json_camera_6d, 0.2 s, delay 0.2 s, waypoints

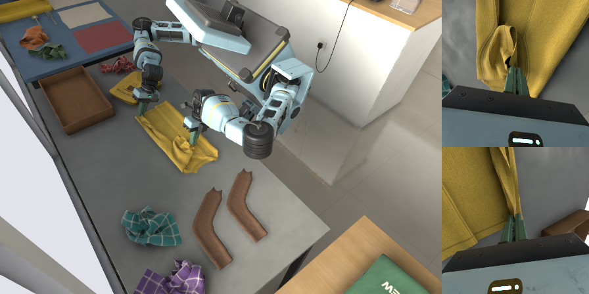R -373 -157 1353, -38 80 46, -66 11 -74, 4. L -117 -24 1223, -26 78 57, 72 -23 65, 2. Base. Camera 954, 0 -65 -76
{"right": {"position": [-0.373, -0.157, 1.353], "rotation": [0.645, 0.586, -0.490, -0.664, 0.112, -0.739], "gripper": 0.004}, "left": {"position": [-0.117, -0.024, 1.223], "rotation": [-0.640, -0.579, 0.506, 0.725, -0.234, 0.648], "gripper": 0.002}, "base": [0.000, 0.000, 0.000]}

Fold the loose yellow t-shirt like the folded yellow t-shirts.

{"right": {"position": [-0.371, -0.156, 1.355], "rotation": [0.645, 0.586, -0.490, -0.662, 0.109, -0.741], "gripper": 0.000}, "left": {"position": [-0.113, -0.022, 1.231], "rotation": [-0.646, -0.574, 0.503, 0.721, -0.242, 0.650], "gripper": 0.000}, "base": [0.000, 0.000, 0.000]}
